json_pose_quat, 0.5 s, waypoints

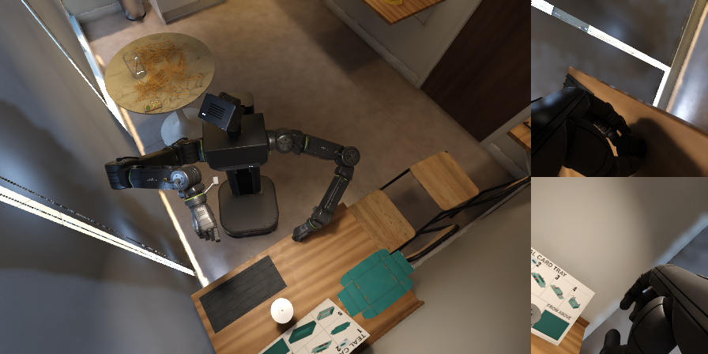R 500 -81 1363, 41 13 -90, 86 27 43, 15, tips 14 20 90, 14 59 92, 5 37 62, -8 34 55, -18 33 50. L 439 253 843, 34 1 -94, -5 100 0, 19, tips 13 -22 104, 19 -54 105, 5 -52 105, -8 -34 50, -18 -34 45. Base. Camera 714 48 2205, -42 5 -91, 13 99 0
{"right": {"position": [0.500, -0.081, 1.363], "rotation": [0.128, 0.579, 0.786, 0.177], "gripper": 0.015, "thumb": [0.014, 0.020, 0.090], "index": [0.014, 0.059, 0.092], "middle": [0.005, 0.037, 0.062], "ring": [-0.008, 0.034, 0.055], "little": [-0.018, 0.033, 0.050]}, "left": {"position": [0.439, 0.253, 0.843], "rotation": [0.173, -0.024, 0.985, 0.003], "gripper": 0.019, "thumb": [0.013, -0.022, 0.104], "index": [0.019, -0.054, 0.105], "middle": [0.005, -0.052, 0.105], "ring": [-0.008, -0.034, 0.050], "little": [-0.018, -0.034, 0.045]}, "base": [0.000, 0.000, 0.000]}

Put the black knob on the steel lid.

{"right": {"position": [0.500, -0.081, 1.364], "index": [0.014, 0.058, 0.092], "little": [-0.018, 0.034, 0.050]}, "left": {"position": [0.477, 0.235, 0.917], "rotation": [0.173, -0.082, 0.981, 0.012], "gripper": 0.004, "thumb": [0.014, -0.034, 0.101], "index": [0.019, -0.048, 0.103], "middle": [0.004, -0.047, 0.102], "ring": [-0.008, -0.035, 0.047], "little": [-0.018, -0.035, 0.042]}}
